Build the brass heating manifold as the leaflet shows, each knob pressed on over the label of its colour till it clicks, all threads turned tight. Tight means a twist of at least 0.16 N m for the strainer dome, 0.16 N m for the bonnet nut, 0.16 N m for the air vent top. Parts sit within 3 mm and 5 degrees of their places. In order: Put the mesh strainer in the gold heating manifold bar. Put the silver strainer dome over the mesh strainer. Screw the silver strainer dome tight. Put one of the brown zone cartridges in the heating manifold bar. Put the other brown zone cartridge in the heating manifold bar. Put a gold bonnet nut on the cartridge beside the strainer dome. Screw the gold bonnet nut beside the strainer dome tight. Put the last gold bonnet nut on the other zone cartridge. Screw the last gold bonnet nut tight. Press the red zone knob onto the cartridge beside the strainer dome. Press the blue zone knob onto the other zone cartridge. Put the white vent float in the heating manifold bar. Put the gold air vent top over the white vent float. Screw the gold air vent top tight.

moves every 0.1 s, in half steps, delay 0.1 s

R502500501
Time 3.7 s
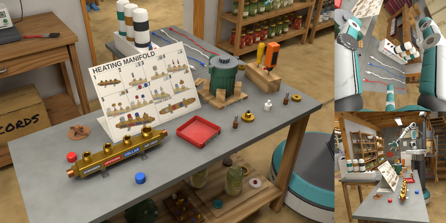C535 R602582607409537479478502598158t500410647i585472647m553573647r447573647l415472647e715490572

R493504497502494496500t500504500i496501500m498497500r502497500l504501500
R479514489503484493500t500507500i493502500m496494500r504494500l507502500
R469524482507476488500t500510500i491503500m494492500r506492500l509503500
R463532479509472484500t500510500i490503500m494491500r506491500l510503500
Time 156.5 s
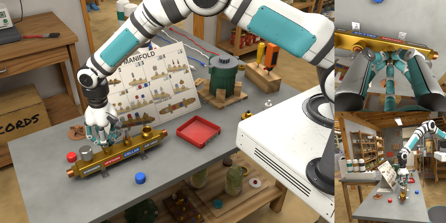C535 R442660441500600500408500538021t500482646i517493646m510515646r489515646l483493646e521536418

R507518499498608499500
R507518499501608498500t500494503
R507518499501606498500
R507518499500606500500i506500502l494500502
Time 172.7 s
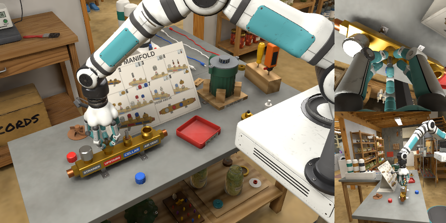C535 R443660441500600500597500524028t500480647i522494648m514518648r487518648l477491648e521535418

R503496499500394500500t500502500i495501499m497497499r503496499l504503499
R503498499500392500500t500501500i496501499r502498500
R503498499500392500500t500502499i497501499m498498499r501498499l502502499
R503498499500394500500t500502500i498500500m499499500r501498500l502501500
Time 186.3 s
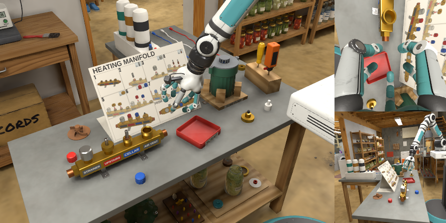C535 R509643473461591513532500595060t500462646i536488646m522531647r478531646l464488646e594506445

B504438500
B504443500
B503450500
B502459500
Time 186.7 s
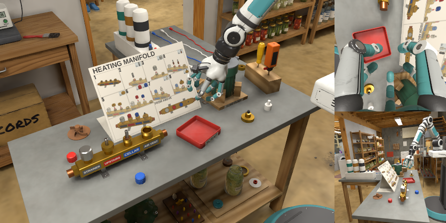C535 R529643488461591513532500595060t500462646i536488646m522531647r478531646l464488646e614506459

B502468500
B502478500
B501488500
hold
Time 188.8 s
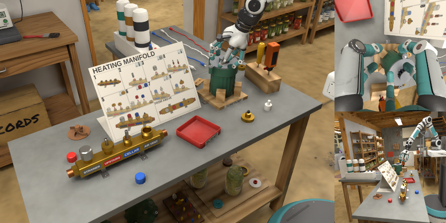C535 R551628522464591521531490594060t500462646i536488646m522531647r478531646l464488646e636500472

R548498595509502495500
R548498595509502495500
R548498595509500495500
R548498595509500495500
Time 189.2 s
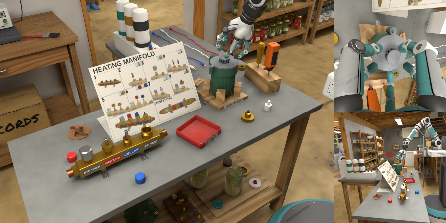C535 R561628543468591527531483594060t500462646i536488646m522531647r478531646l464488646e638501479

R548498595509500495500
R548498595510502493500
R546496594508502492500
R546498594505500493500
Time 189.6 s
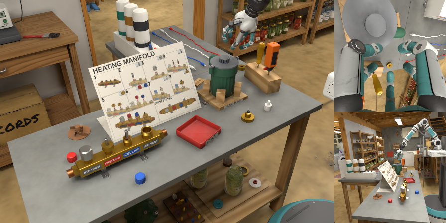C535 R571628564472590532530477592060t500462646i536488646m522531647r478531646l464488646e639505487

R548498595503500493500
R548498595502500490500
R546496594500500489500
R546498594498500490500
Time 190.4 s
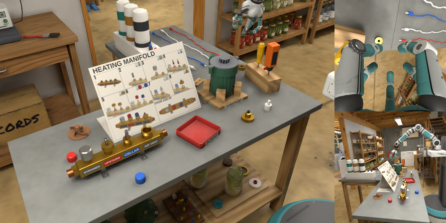C535 R590631605484595528526476594060t500462646i536488646m522531647r478531646l464488646e640522511

R518590539480498487500
R508600517479498489500
R503602503479498489500
R500598500479498489500
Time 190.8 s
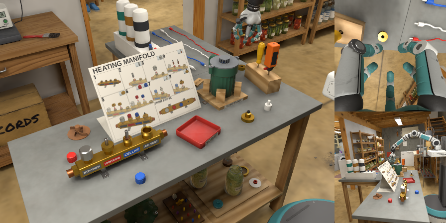C535 R594651612493599513523489597060t500462646i536488646m522531647r478531646l464488646e636544523

R500586500482500490500
R501566498487500494500
R501534498493500497500
hold
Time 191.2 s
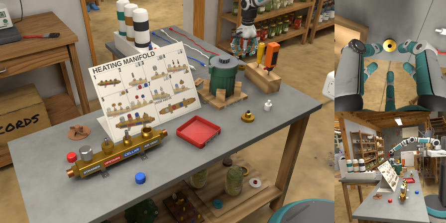C535 R594668612500600500522500598060t500462646i536488646m522531647r478531646l464488646e634563528

hold
hold
R503498499
hold
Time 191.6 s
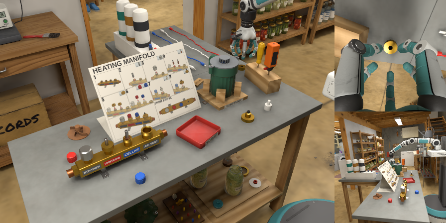C535 R594669612500600500522500598060t500462646i536488646m522531647r478531646l464488646e634563528

R503514499
R501540498
R499558497502500501500
R499560497
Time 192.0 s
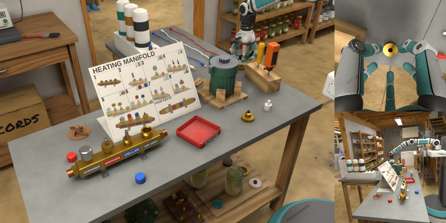C535 R594676612500600500522500598060t500462646i536488646m522531647r478531646l464488646e633569529

R502552496
R503546497
R503530499
R503512499
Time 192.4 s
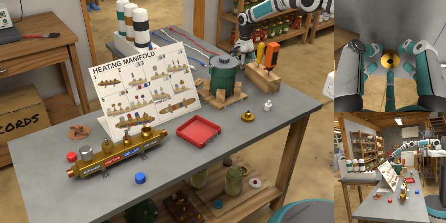C535 R594686612500600500522500598060t500462646i536488646m522531647r478531646l464488646e633577529

hold
hold
R501498498
Rt500503500i497501500m498497500r502498500l503501500
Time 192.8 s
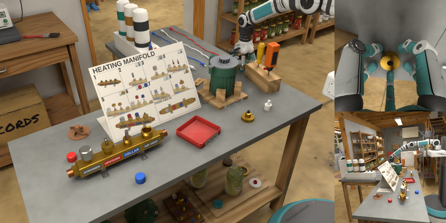C535 R594687612500600501522499598060t500462646i536488646m522531647r478531646l464488646e633577529

Rt500504500i496502500m497496500r502496500l504501500
Rt500504500r502496500
Rt500504500i496501500m497496500r502496500l504501500
Rt500504500i496501500m497496500r503497500l504501500
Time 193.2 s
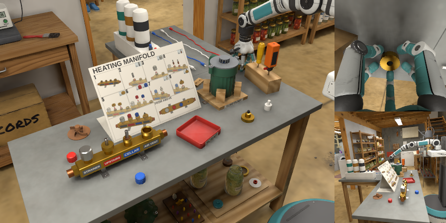C535 R593687612500600501522500598051t500466646i532490646m519527647r480527646l468489646e633577529

Rt500504500i496501500m497496500r503497500l504502500
Rt500504500i496501500m497496500r503497500l504502500
Rt500504500i496501500m497496500r503496500l504502500
Rt500504500i496501500m497496500l504501500
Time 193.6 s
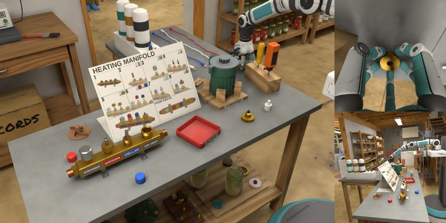C535 R593687612500600501522500598041t500471646i528491646m516522647r483524646l472491647e633577529

Rt500504500i496502500m497496500r503496500l502500500
Rt500499500i496502500m500500499r499500500l500499500
Rt500501499i499501499m498497498r501498499l502501499
Rt500512494i485505492m489485491r510486492l517506492
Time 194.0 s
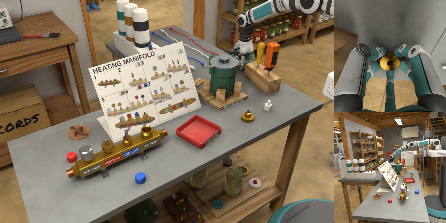C535 R593687612500600501522499598040t500471647i525492647m516522647r483523647l473491647e633577529

Rt500523488i472509482m481474481r519475481l531510481
Rt500529483i464511473m476468472r524468473l539513472
Ri465511474r523469473
Ri466512476r522469474
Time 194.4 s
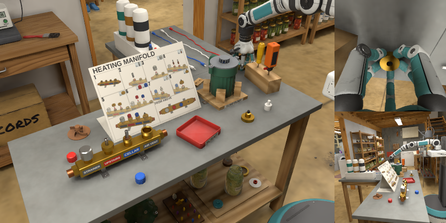C535 R593687612500600501522500598035t500475646i523492645m515519646r486521646l475492646e633577529

Rm476470473
Rr521468474l537511473
hold
hold
hold
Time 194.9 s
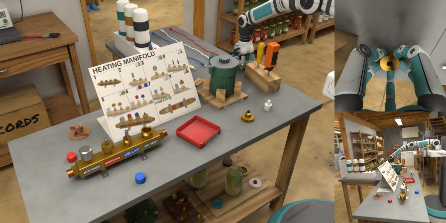C535 R593687612500600501522499598035t500475646i523492645m515519646r485521646l475492646e633577529

hold
R502496496
hold
hold
Ri467512476m475471473
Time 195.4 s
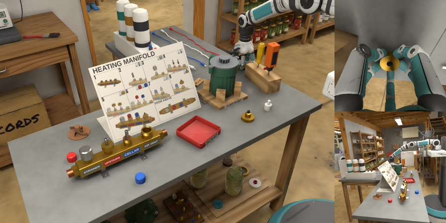C535 R593687611500600501522499598035t500475646i523492645m515519646r485521646l475492646e633577529

hold
R503492499502498501500
R503464497504494502500
R503432497507490503500
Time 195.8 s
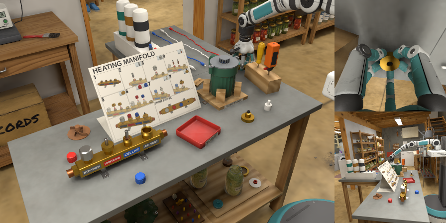C535 R593684611499600502520498598035t500475646i522492645m514520646r485521646l475492646e633573529

R502404496511486505500
R502392496513482506500
R503388497513482506500
R503390497513482506500m475471473r521468473l538512472
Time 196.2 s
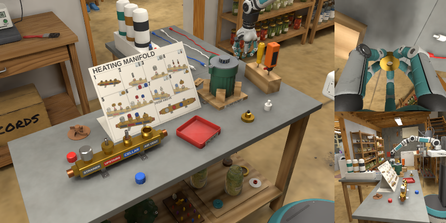C535 R593662611495599511509490599035t500475646i522492645m514520646r485521646l475492646e635549525

R503388497514482504500
R504388495512484503500
R502390490514482502500
R504394482516480503500
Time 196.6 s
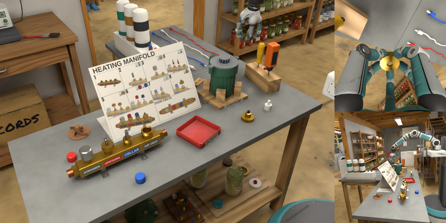C535 R594639611490597520496479598035t500475646i522492645m514520646r484521646l475492646e639530516

R502406455516478503500i468512477
R504424427518478504500
R502454405516478503500
R503480394514478502500
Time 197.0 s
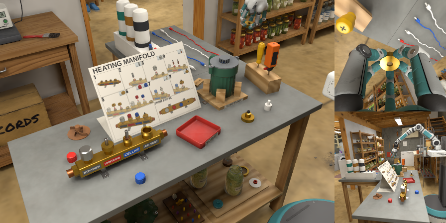C535 R594623597484594531481466592035t500475646i522493645m514520646r484521646l475492646e645511500

R503496390512480503500
R504498391508482501500
R504500391506482501500
R503500390503480499500
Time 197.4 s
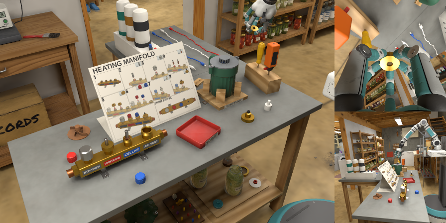C535 R593622573478591536468459585035t500475646i522493645m514520646r484521646l475492646e649500485

R503498390499480497500
R502498392498480495500
R504500392496480494500
R502498392492480492500
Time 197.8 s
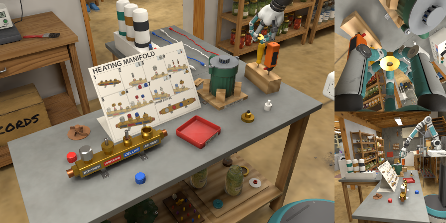C535 R593622550476592532454460580035t500475646i522493645m514520646r484521646l475492646e654494472

R502498392489482491500i468511478l537514472
R502500392489480491500
R503508394488478488500
R503520399488478488500
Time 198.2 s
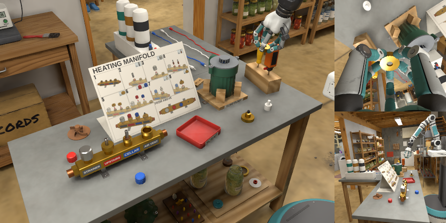C535 R593623526479595522440470574035t500475646i522493645m514520646r484521646l475492646e658491462

R502546416490476489500
R501574437493474490500
R499596467499476493500
R500602489502480496500
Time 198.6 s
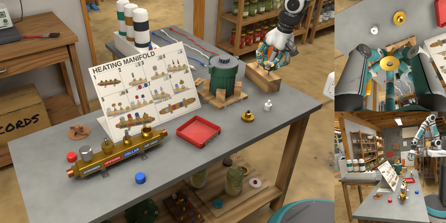C535 R593638512483597514426478563035t500475645i522493645m514520646r484521646l475492646e650494466

R503588499501484498500
R504566502501488498500
R503534499
R503510497502498501500t499526484i469511479r522468473l538513472
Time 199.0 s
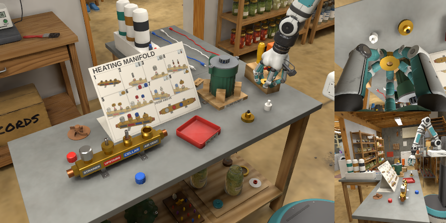C535 R593654512483598513420479556035t500475645i522493645m514520646r484521646l475492646e638500476

hold
hold
hold
hold
R502498501
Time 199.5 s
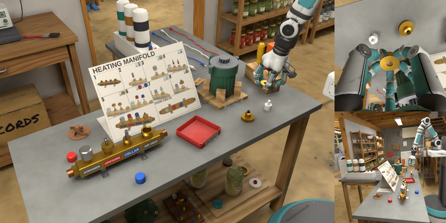C535 R593654512483598514420478556035t500475645i522493645m514520646r484521646l475492646e638500476

hold
R504498502
hold
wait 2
B500502500
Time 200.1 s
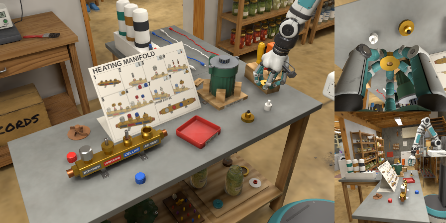C535 R593654512483598514420478556035t500475645i522493645m514520646r484521646l475492646e638500476

B500506500
Rt499526484i470510480m476471474r523468473l538514471 B499512500
B499518500
B499525500
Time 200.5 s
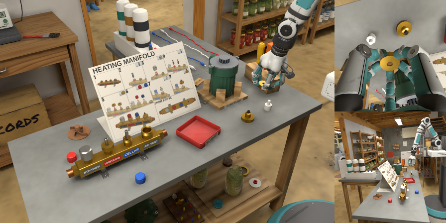C535 R589654509483598514420478556035t500475645i522492645m514520646r485521646l475492646e634500473

B499531500
B498536500
B498541501
B498546501
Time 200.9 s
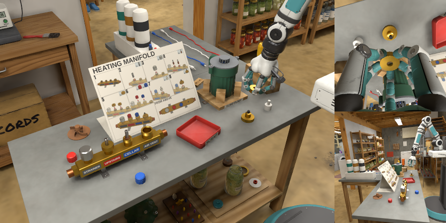C535 R577654501483598514420478556035t500475645i522492645m514520646r485521646l475493646e622500465

R501498498 B498550500
B498554500
B498557501
Rt499526484i471512480m475471473l539513470 B497559501
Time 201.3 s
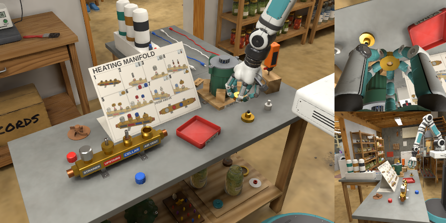C535 R557654488483598514420478555035t500475645i522492645m514520646r485521646l475493646e602500452

B497561500
B497562500
B498563500
B498563501
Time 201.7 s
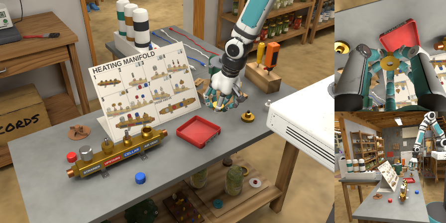C535 R535654473483598514420478555035t500475645i523493645m514520646r485521646l475492646e580500437

B497563501
Rt499526484i471511481r522467472 B497561500
B497559500
B498556501
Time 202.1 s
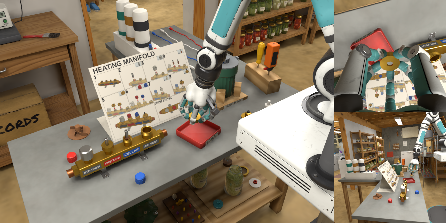C535 R513654457483598514420478555035t500475645i523493645m514520646r485521646l475492646e558500422

B498553501
B498549500
B498545500
B498540500
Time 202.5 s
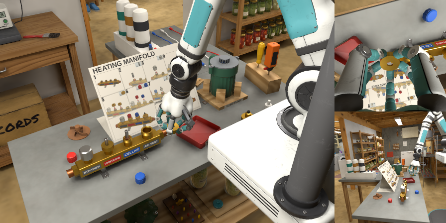C535 R494654445483598514420478555035t500475645i523493645m514520646r485521646l475492646e540500410

B498535500
B499529500
Rt499526484i471511482m474472474l539513470 B499523500
Rt499526484 B499517500
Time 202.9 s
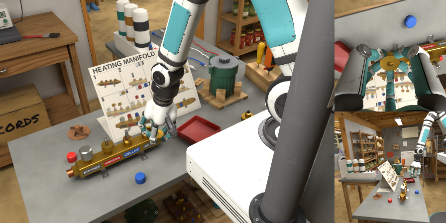C535 R484654438483598514420478555035t500475645i523493645m514520646r485521646l475492646e529500402

Rt499526485 B500511500
Rt499526484
Rt499526484
Rt499526484
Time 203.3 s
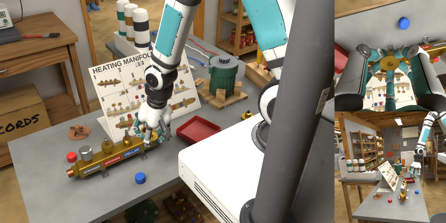C535 R481654436483598514420478555035t500475645i523493645m514520646r485521646l475492646e527500401

Rt499526485
Rt499526485i472511482
Rt499526485
Rt499526485m474471473
